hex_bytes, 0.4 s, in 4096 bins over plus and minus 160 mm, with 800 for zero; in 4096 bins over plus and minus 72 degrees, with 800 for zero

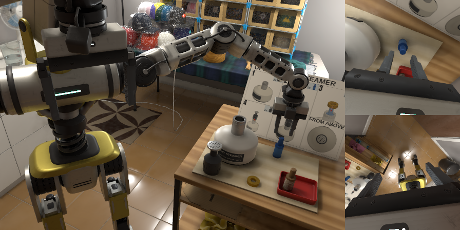R -121 241 409, 0 100 0, -91 0 -42, 110. L 427 606 865, 0 100 -1, 95 -1 -30, 42. Base. Camera 735, 2 54 84, 100 -3 0

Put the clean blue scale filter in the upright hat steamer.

8008008008008008000007FD8049A88008008009F3800800800
